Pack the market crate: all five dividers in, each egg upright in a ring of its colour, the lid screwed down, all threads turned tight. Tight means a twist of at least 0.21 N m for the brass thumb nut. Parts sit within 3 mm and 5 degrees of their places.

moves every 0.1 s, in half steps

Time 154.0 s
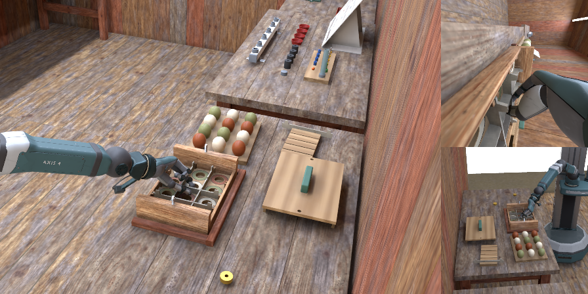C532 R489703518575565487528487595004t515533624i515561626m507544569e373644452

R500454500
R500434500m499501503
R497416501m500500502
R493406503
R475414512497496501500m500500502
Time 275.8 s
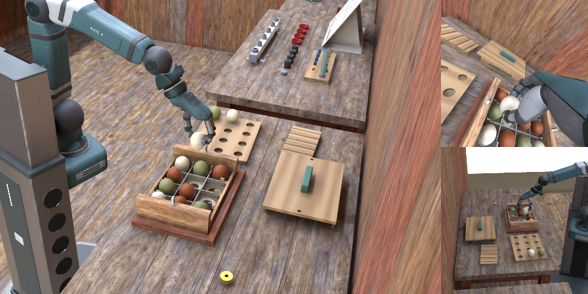C532 R494676538504600509586501448034t515522625i521571625m504572626e387602579

R489546426498516499500
R491554448498510499500
R495560468498506499500
R497562479500504500500
R496552488
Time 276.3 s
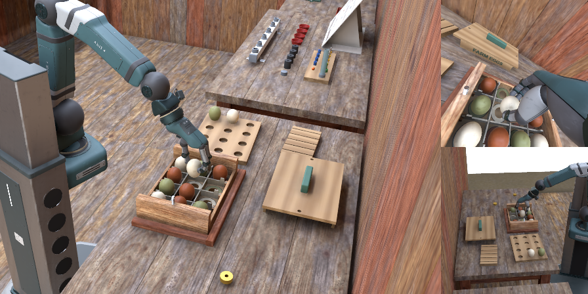C532 R493690526505600508580501440034t514522625i521571625m504572626e395602575

R498536496
R497520501
hold
hold
hold
R501498498500500500500
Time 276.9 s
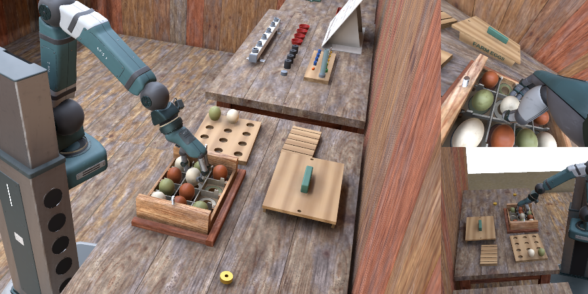C532 R492696525505600508580501440034t514522625i521571625m504572626e397602574

Rt501513497
R500500500
hold
hold
hold
R501502503498498499500
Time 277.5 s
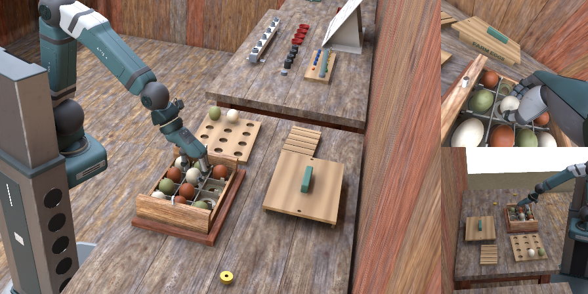C532 R492696525505600508580501440034t514522624i521571625m504572626e397602574

R501506503496494499500
R502510504
R502512504497496501500
R501514503
R500512500
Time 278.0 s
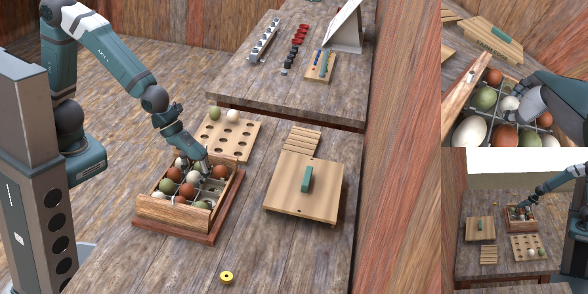C532 R493699526505600506582499443034t514522624i521571625m504572626e398602574

R500508500
R500504500t501509498i500495499m501496499
Rt500503500i500498500m500498500
Rt500499500i500501500m500501500
Rt500497500i500503500m500503500
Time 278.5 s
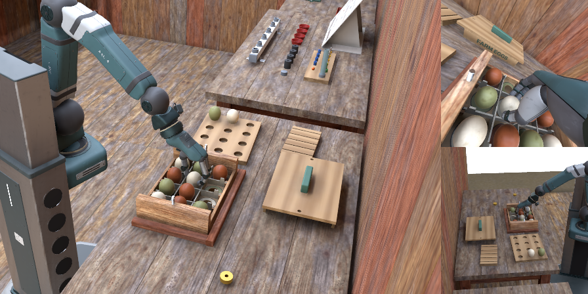C532 R493699526505600506582499443037t515521625i521573626m504573626e398602573

Rt500497500i500503500m500503500
hold
R500498500
R500486500
R500472500m500499500
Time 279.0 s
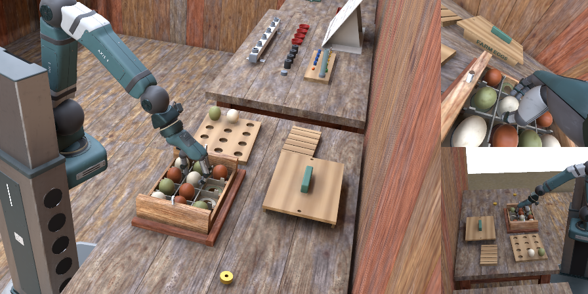C532 R493697526505600506582499443042t514519625i522575626m504576626e398602574

R501454503
R503444507500498500500
R509452530500492500500t501500500
R517468557500484500500t501499500i500501500m500502500
R527486583499476502500
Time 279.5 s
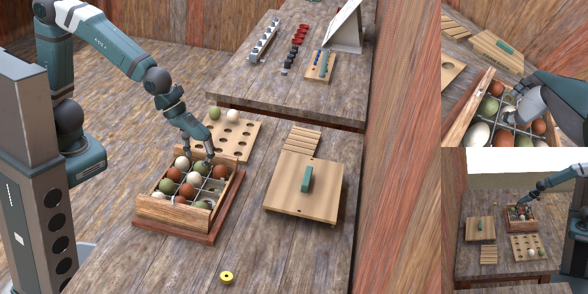C532 R495687534504600505587499450042t515518625i522576626m504576626e392602577

R533496599499472502500
R533500606500472500500
R534500609500470500500
R534500611500470500500
R534500611500470500500
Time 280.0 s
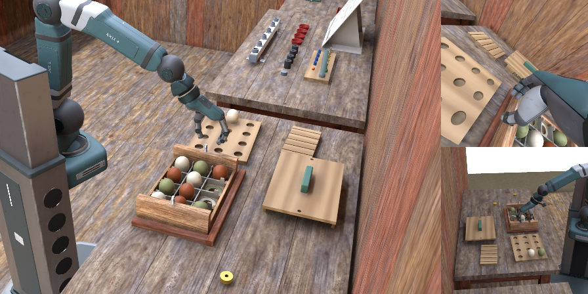C532 R503686561502600505597499475044t515518625i522576626m504577626e392602577

R534500611500472500500
R533502613500472500500
R533502613500472500500
R533502613500472500500
R533502613500474500500
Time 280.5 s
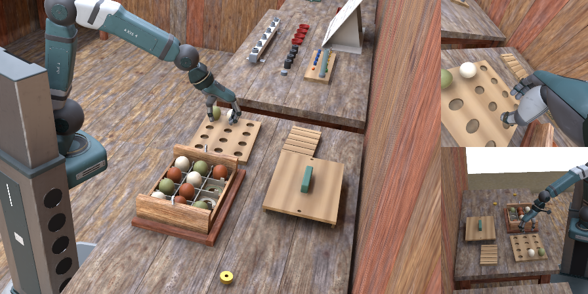C532 R512686588500600504600500500044t515518625i522576626m504577626e399602578

R533502613500474500500
R533500613500476500500
R532500610500476500500
R529502601500480500500
R523506588500484500500
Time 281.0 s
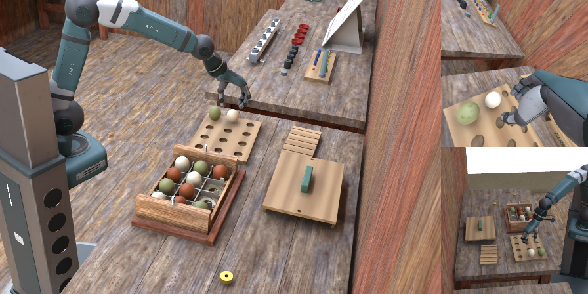C532 R520687615499600503598501521044t515518625i522576626m504577626e411604582

R515514560501490498500
R506520530501494498500
R501514513
hold
hold
hold
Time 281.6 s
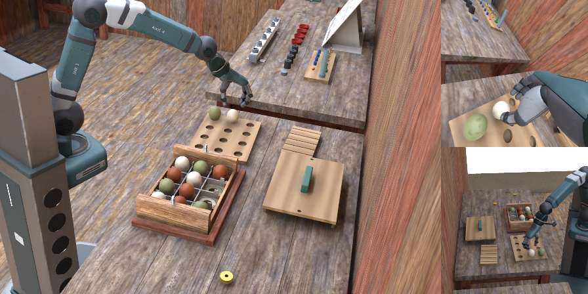C532 R521690621499600503597500525044t515518625i522576626m504577626e416606585

hold
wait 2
R500514500
R500530500
R500538500
R498536499
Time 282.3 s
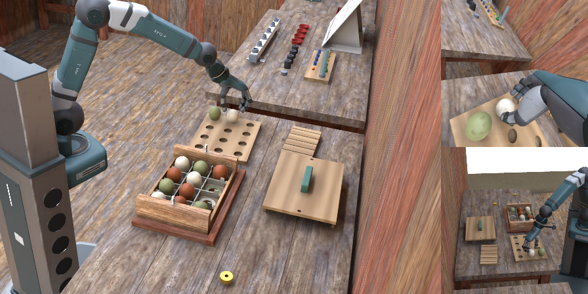C532 R521696621499600503597500525044t515518625i522576626m504577626e417606585

R498528499
R500520500
R500512500
hold
R500502500
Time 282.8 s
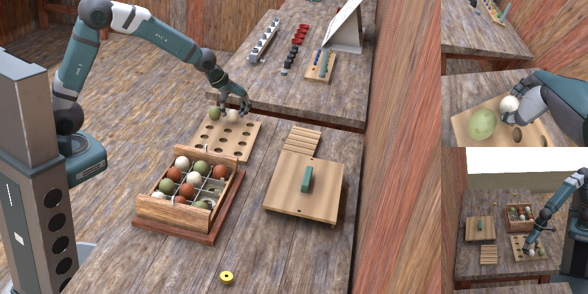C532 R521699621499600503597500525044t515518625i522576626m504577626e419607586

R500500500t500506500i500494500m500494500
hold
Rt500506500i500494500m500493500
Rt500502499i499498499m500498499
Rt500506499i499496499m500498499
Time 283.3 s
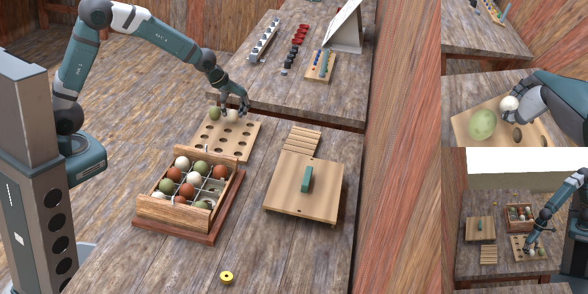C532 R521699621499600503597500525036t515520625i521571625m504572626e419607586

Rt500511497i499494498m501497498
R500496500t501514497i500492498m501496498
R501478498
R499456497m500495499
R498442489500502500500
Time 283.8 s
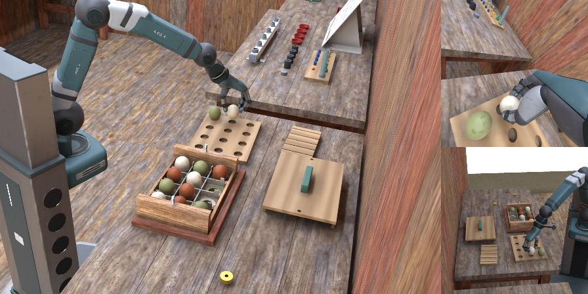C532 R521693621499600503597500525034t515522624i522571625m504572625e417606585

R496438478500504500500
R493440460500508500500
R489448440500512500500
R486466416500518500500
R484484398499522502500
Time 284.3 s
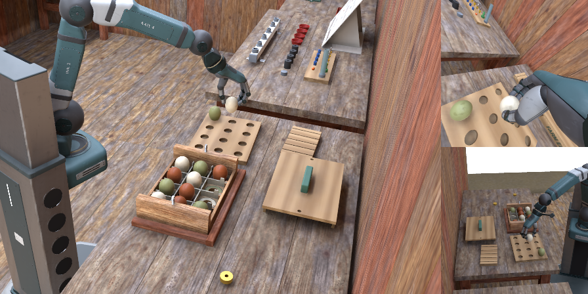C532 R518681605500600504599500513034t515522624i522571625m504572626e408604581

R482494390499522502500
R481498387499524502500
R481500384500526500500
R481502384498526499500
R482500382497524501500
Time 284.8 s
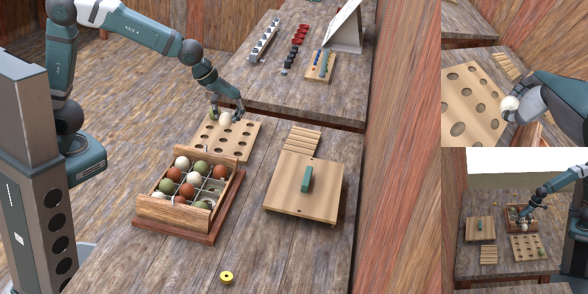C532 R514680577500600504600500491034t515522624i522571625m504572626e400602577

R482500382497526501500
R480500381499526502500
R479500383500526500500
R480500381498526499500
R480502381498526499500
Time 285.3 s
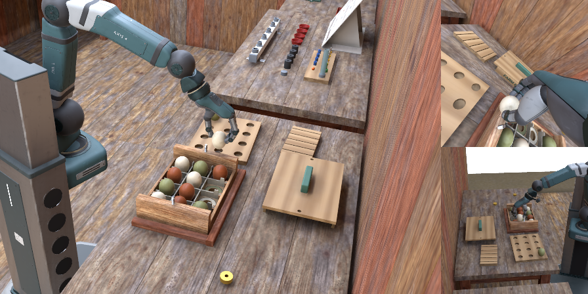C532 R509680547501600503595500467034t515522624i522571625m504572626e398602575

R480500381499526502500
R480500381499526502500
R480502381498524499500
R478506385498524499500
R479520397499520502500
